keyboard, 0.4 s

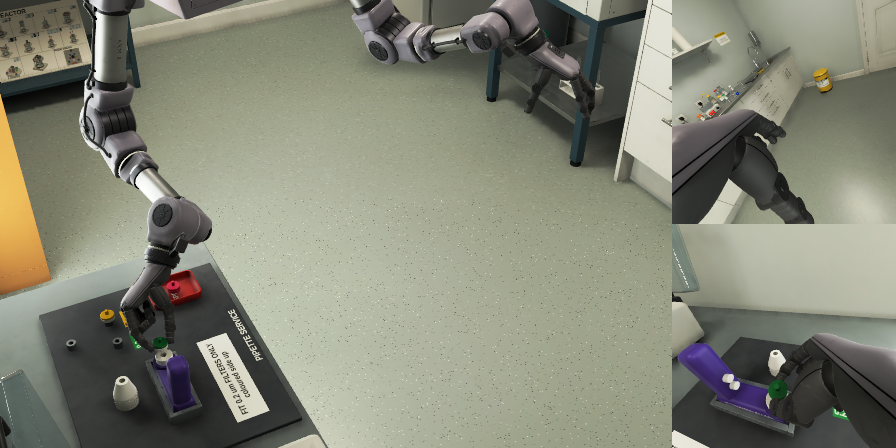R -343 1124 1169, 33 79 -51, -90 9 -44, 11, tips 15 28 124, 22 63 125, 5 45 63, -12 43 56, -28 40 51. L 435 929 1626, 6 99 -12, -94 9 32, 96, tips 15 12 123, 26 -105 124, 5 -106 125, -16 -106 122, -40 -102 103. Base. Camera 1990, -1 60 80, 100 2 0

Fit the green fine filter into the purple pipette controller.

R> d2 f6 s3 x11
